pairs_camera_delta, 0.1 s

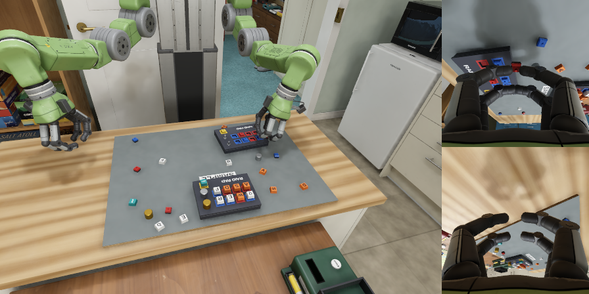R -401 -6 697, 19 80 57, 27 -60 75, 17, tips 18 -17 130, 18 17 130, -18 16 131, -18 -16 130. L 136 -37 822, -34 77 54, 16 62 -77, 9, tips 18 13 131, 18 -12 131, -18 -6 130, -18 6 130. Base. Camera 546, 4 -78 -63

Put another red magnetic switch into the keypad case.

R: position x=+0 y=+0 z=+0 grip=+1 thumb thumb_x=+0 thumb_y=+0 thumb_z=+0 index index_x=+0 index_y=+0 index_z=+0 middle middle_x=+0 middle_y=+0 middle_z=+0 ring ring_x=+0 ring_y=+0 ring_z=+0 | L: position x=-31 y=-8 z=+9 rotation rx=+0.7 ry=-5.1 rz=-3.5 grip=-9 thumb thumb_x=+0 thumb_y=-9 thumb_z=-6 index index_x=+0 index_y=+15 index_z=-9 middle middle_x=+0 middle_y=+13 middle_z=-9 ring ring_x=+0 ring_y=-13 ring_z=-9 | base forward=+0 left=+0 turn_left=+0.0
